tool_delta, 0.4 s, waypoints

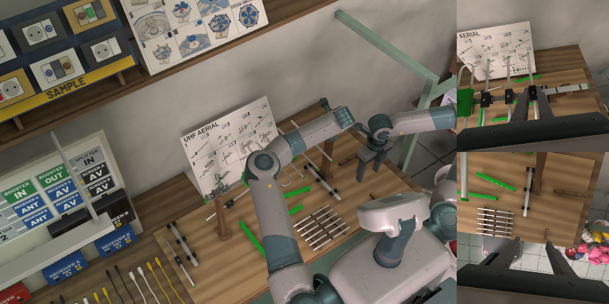R 427 1437 1063, -1 100 1, 84 0 54, 70. L 227 1356 1177, -27 86 44, 85 0 53, 19. Base. Camera 1666, -5 77 64, 100 6 0

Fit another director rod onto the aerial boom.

R501500500 L493499512500498500481
